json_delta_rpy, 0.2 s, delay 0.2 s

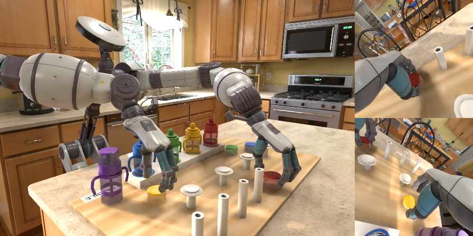R 778 -264 82, 0 -1 -100, 99 -16 0, 71, tips 21 12 153, 34 103 155, 9 104 154. L 982 31 47, -1 0 -100, -100 1 1, 43, tips 21 -25 153, 34 -88 154, 8 -88 154. Base. Camera 1218 -667 373, -65 73 -21, 74 67 0

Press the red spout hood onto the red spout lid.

{"right": {"position": {"x": -0.1, "y": 0.0, "z": -0.5}, "grip": 0.60}, "left": {"position": {"x": -27.3, "y": 13.0, "z": 28.6}, "grip": 0.23}}
